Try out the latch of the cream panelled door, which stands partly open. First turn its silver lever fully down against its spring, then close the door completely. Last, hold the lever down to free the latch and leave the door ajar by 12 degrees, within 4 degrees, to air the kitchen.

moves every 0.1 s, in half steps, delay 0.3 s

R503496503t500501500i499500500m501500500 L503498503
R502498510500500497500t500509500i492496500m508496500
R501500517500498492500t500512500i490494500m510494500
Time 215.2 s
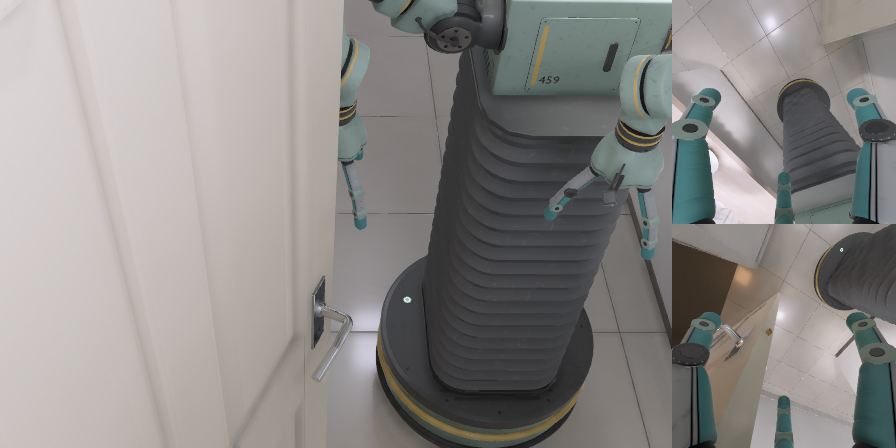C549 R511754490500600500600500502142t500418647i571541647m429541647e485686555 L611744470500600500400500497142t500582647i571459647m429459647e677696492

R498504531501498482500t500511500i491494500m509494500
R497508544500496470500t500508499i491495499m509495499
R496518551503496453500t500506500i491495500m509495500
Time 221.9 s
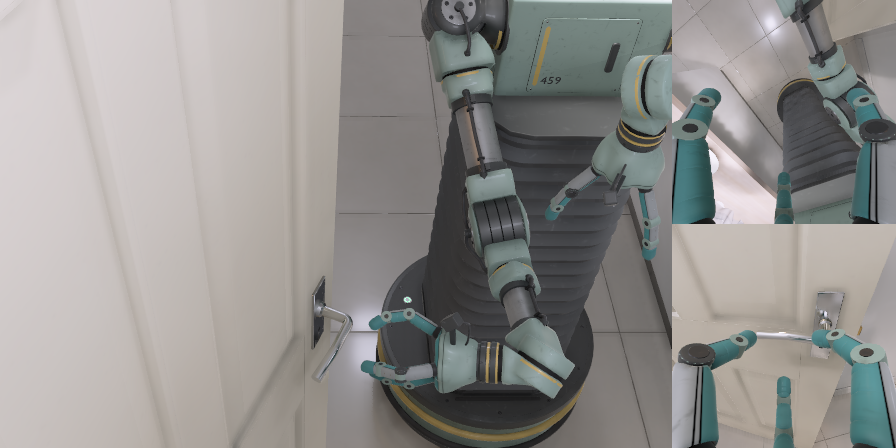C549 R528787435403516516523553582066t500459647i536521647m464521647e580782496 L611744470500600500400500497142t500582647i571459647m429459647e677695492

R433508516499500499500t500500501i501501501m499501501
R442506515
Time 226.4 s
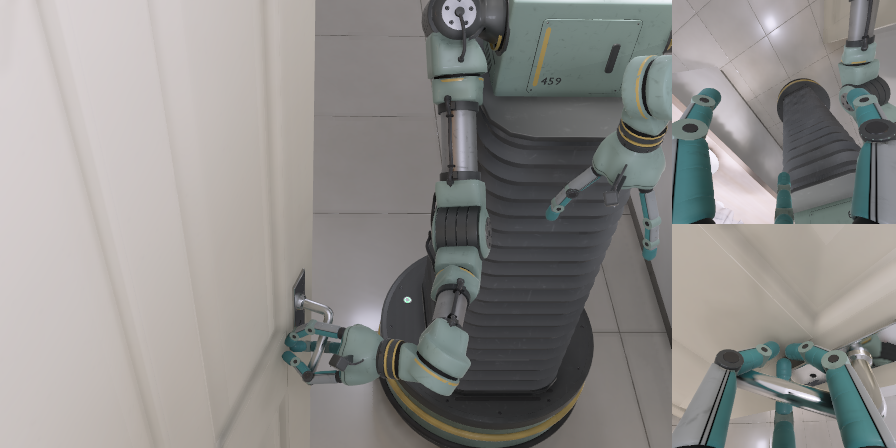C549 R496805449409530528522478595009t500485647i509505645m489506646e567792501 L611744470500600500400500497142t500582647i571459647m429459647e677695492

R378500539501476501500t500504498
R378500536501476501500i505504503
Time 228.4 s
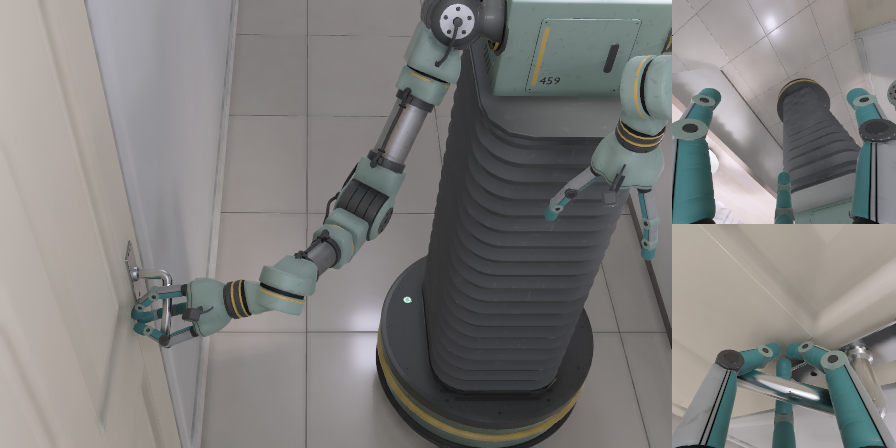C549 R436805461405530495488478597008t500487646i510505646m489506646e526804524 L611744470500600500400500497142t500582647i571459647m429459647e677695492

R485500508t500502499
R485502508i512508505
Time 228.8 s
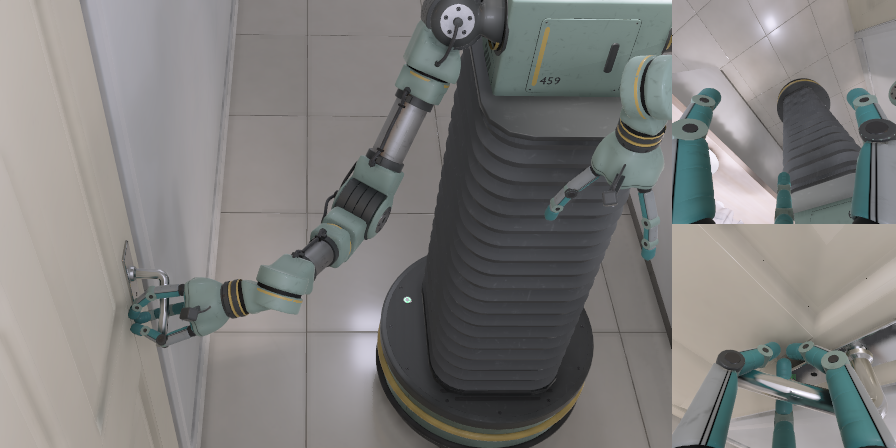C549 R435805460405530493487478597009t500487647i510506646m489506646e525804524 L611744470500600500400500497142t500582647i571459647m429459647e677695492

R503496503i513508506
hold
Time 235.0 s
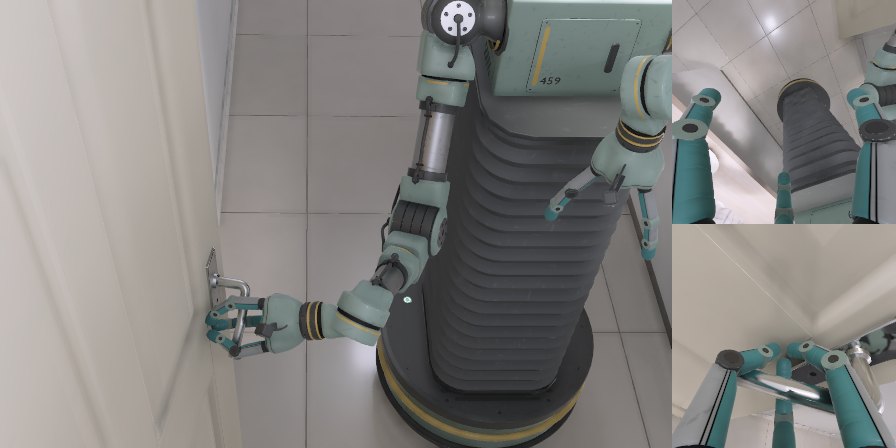C549 R467805457405529511505479598009t500487646i511506646m489506646e550805514 L611744470500600500400500497142t500582647i571459647m429459647e677695492

hold
hold
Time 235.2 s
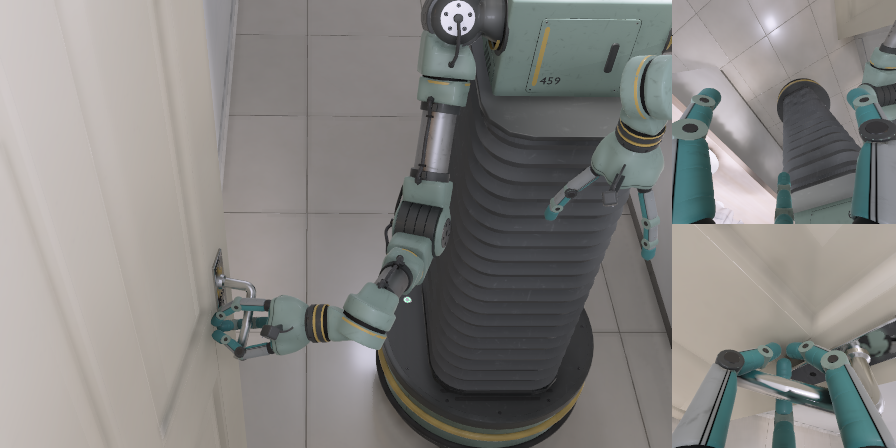C549 R469804457405528512507479598009t500488646i510506646m489506646e552804514 L611744470500600500400500497142t500582647i571459647m429459647e677695492

R503496503493498502500t500498500i505503501m496502501
R503492497486498503500t500487500i514509500m489506500
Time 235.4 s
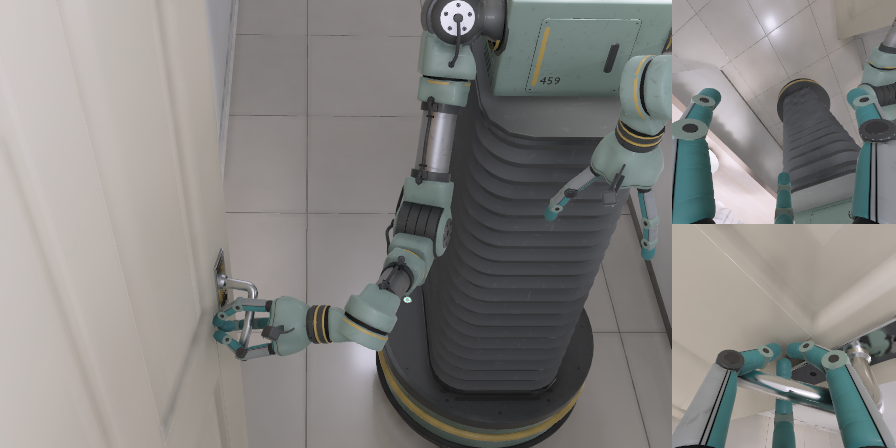C549 R469805457405529513507479598009t500488646i511506646m489506646e552804513 L611744470500600500400500497142t500582647i571459647m429459647e677695492

R503486491473498505500t500476500i524514500m483510500
R502480486465500508500t500476499i525515499
R504476484458500510500t500482498i522512500
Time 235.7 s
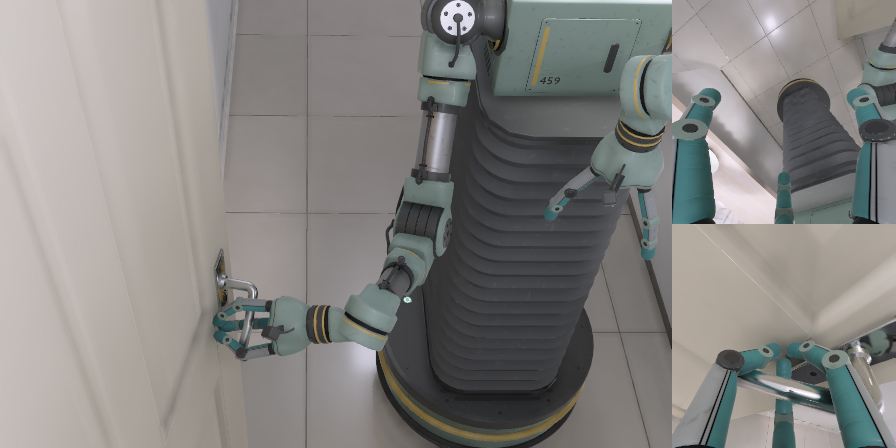C549 R469805457405529513507480598010t500487646i511506646m488507647e552804513 L611744470500600500400500497142t500582647i571459647m429459647e677695492

R504474484455500510500t500490498i516509500
R505474486455498510500t500497499i505503500m503499499
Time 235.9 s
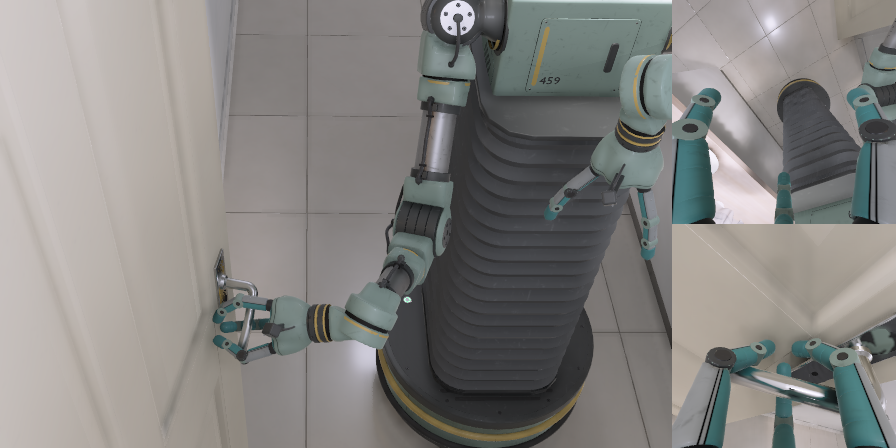C549 R469804456405529511507485599030t500475646i519511645m480511647e552804513 L611744470500600500400500497142t500582647i571459647m429459647e677695492

R504472487455498510500t500516497i480488496m519489492
R502472489455498510500t500531492i462478486m532482482
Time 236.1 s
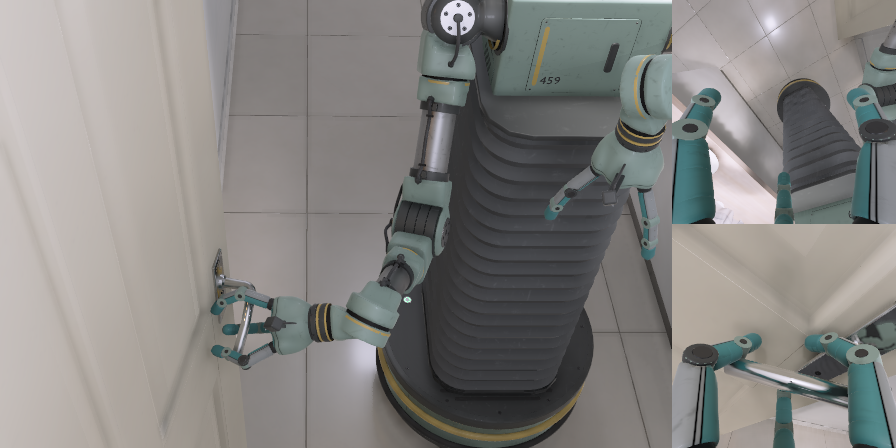C549 R470803455404528508507496600056t500461646i533519645m472516647e551804514 L611744470500600500400500497142t500582647i571459647m429459647e677695492

R501468490455500510500t500534488i459476479m533481477e478502509
R501470493455500510500t500523491i474485485m517490488
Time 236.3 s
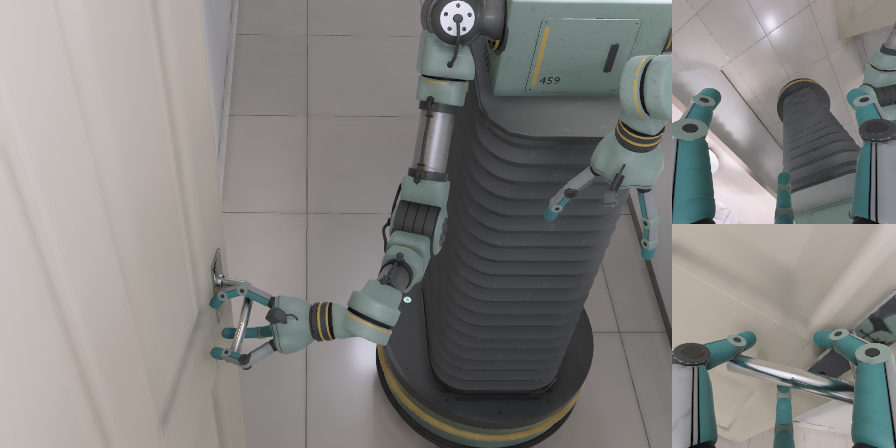C549 R470801453404526505507509599064t500457645i539523645m472516646e550805514 L611744470500600500400500497142t500582647i571459647m429459647e677695492

R503470494456500508500t500479510i521513512m473517514
R503470497456498508500t500472511
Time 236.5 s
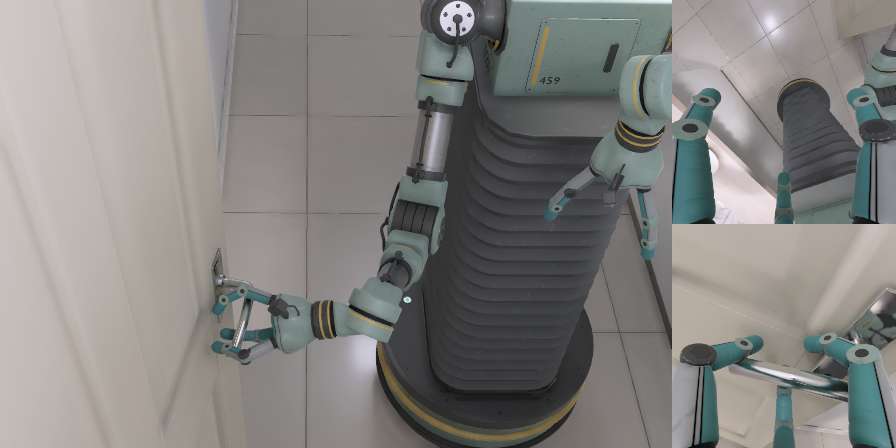C549 R470799452403524501506521597028t500472642i521512641m488507640e550805515 L611744470500600500400500497142t500582647i571459647m429459647e677695492

R503470497459498508500t500470509m476516511
R501476499466498507500t500483502
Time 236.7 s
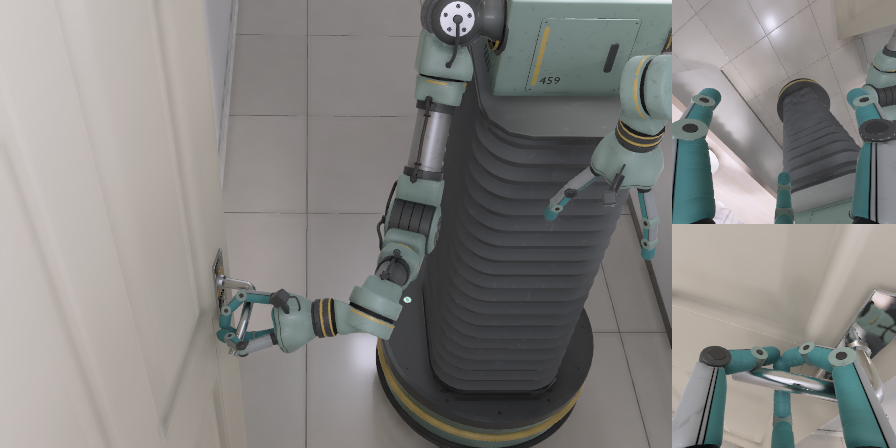C549 R470797451402521499506534594000t500487637i507503634m497499633e548806516 L611744470500600500400500497142t500582647i571459647m429459647e677695492

R501478501476500505500t500499500
R506482503t500509498
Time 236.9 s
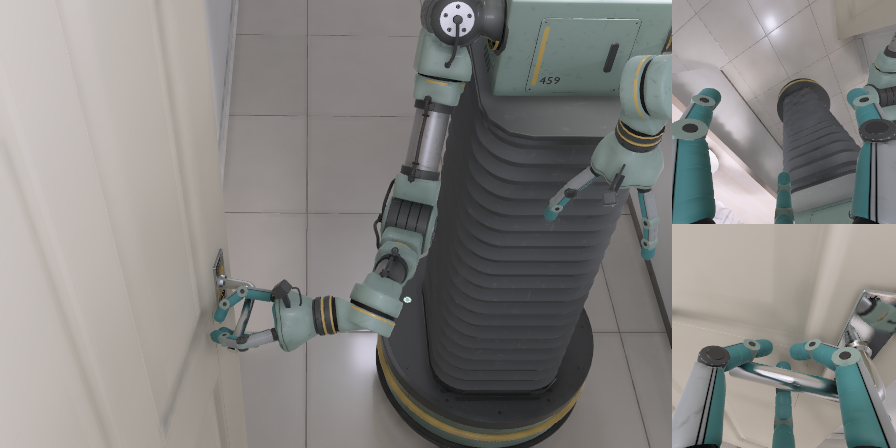C549 R470794451402519496505545589034t500470647i520511644m481511644e546806517 L611744470500600500400500497142t500582647i571459647m429459647e677695492

R514484505497500500500
R531482507506500500500t500506498
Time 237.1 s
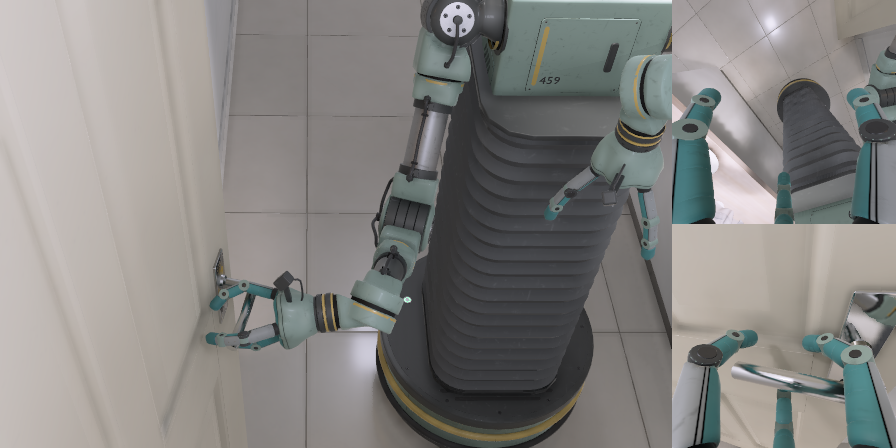C549 R470793450402516494503554584057t500456649i528516647m472516647e545807518 L611744470500600500400500497142t500582647i571459647m429459647e677695492

R548478510510500498500
R571478509510500498500
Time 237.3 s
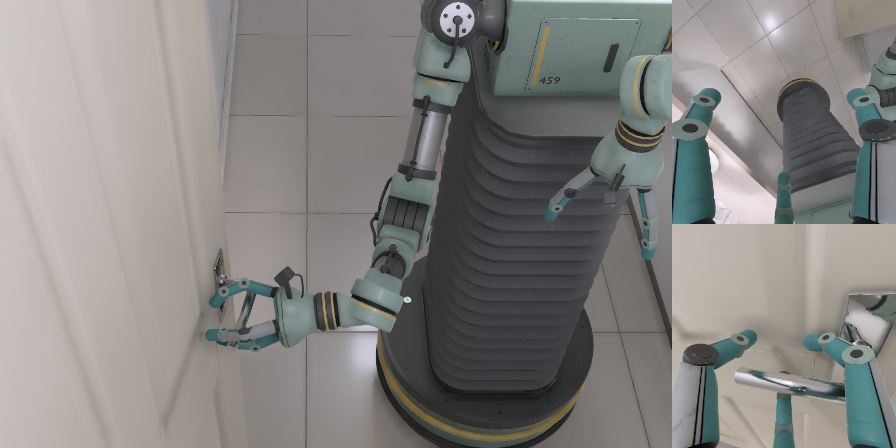C549 R470791450401515493503558581056t500460648i529517647m471517647e545807518 L611744470500600500400500497142t500582647i571459647m429459647e677695492

R587476510
R599478508
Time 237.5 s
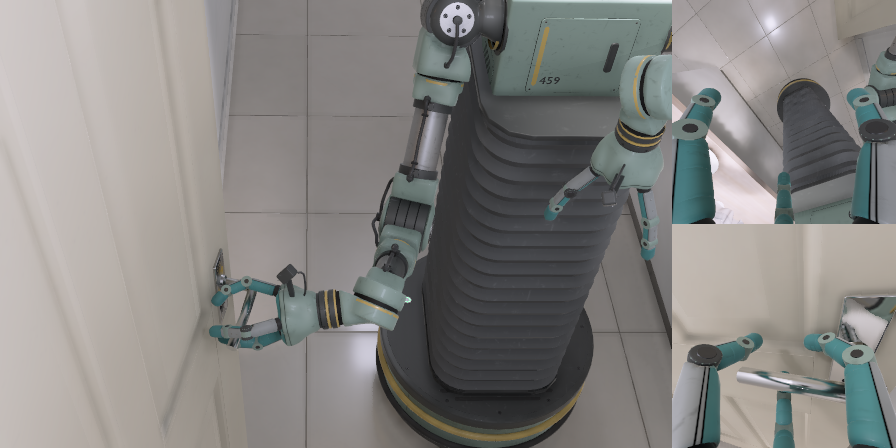C549 R471790450401515493503558581052t500465647i529517647m471517647e546807518 L611744470500600500400500497142t500582647i571459647m429459647e677695492

R605478508
R606478509
